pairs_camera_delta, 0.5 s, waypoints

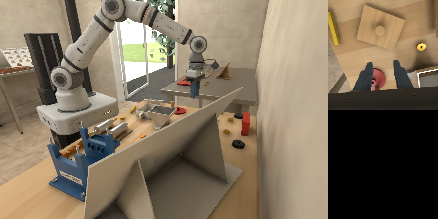R 146 -72 823, 1 92 40, -55 33 -76, 36. Base. Camera 1245, -2 -92 -39

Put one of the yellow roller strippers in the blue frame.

position x=+127 y=+40 z=+95 rotation rx=-0.1 ry=-1.0 rz=-0.7 | base forward=+0 left=+0 turn_left=+0.0
